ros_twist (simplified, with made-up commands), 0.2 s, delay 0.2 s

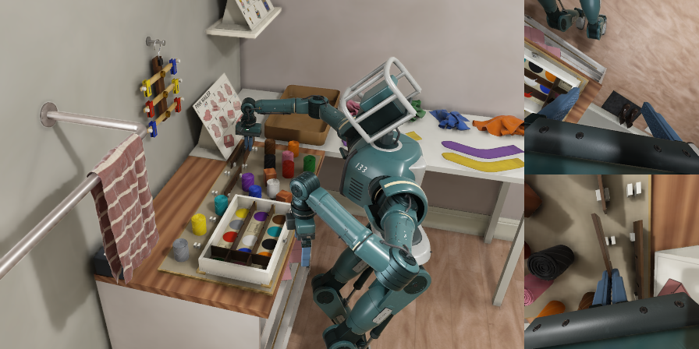R 439 -597 88, 1 -1 -100, 96 -28 1, 4. L 351 328 290, -1 -1 -100, 0 100 -1, 110. Base. Camera 560 1368 1210, -8 -84 -54, -100 9 0

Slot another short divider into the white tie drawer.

right_twist: {linear: {x: 0.002, y: 0.232, z: 0.054}, angular: {x: -0.01, y: 0.01, z: 0.64}}
right_gripper: {position: 0.000}
left_twist: {linear: {x: 0.000, y: 0.000, z: 0.000}, angular: {x: 0.00, y: 0.00, z: 0.00}}
left_gripper: {position: 0.110}
cmd_vel: {linear: {x: 0.000, y: 0.000}, angular: {z: 0.00}}
